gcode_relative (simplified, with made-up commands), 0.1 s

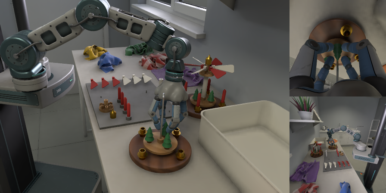R 629 -126 87, -6 -20 -98, 47 -87 15, 34, tips 0 -27 158, 26 0 157, 0 26 158, -26 0 157. Base. Camera 683 -854 563, -16 88 -45, 98 19 3

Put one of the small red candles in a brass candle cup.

G91 G1 X0.0 Y0.0 Z0.0 A0.0 B0.0 C0.0 S33.8
